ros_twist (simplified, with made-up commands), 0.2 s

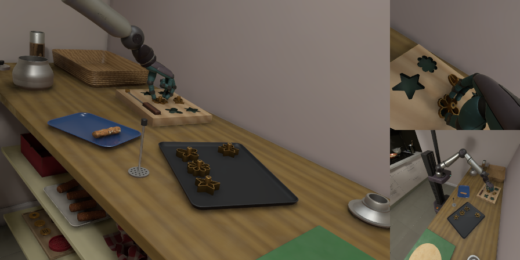R 755 89 54, 7 -3 -100, 98 -19 8, 31, tips 15 24 124, 25 67 125, 6 71 126, -10 41 59, -22 40 53. Base. Camera -30 -936 412, 65 68 -34, 75 -64 15

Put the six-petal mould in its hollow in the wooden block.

twist: {linear: {x: -0.016, y: -0.110, z: 0.115}, angular: {x: -0.01, y: 0.02, z: -0.09}}
gripper: {position: 0.038}
thumb: {thumb_x: 0.000, thumb_y: 0.004, thumb_z: 0.001}
index: {index_x: -0.002, index_y: -0.005, index_z: 0.000}
middle: {middle_x: 0.000, middle_y: -0.005, middle_z: 0.001}
ring: {ring_x: 0.001, ring_y: -0.001, ring_z: 0.022}
little: {little_x: 0.004, little_y: 0.001, little_z: 0.018}
cmd_vel: {linear: {x: 0.000, y: 0.000}, angular: {z: 0.00}}
